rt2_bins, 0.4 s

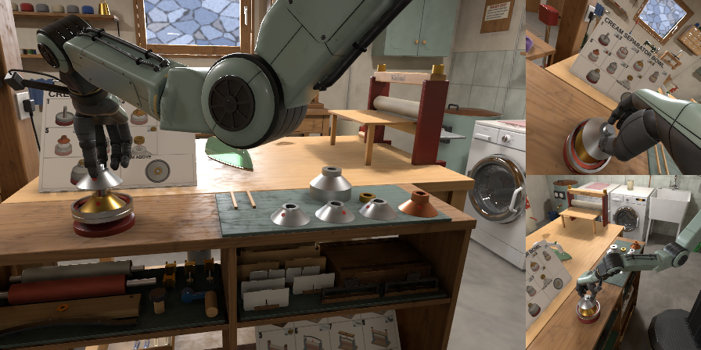R 743 204 995, 0 1 -100, 86 -51 0, 33, tips 29 37 149, 30 87 150, 5 91 150, -16 92 146. Camera -19 345 1199, 77 -56 -30, -58 -81 2

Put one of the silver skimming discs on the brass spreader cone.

0 128 128 103 128 128 128 215 128 128 128 128 128 128 128 128 128 128 128 128
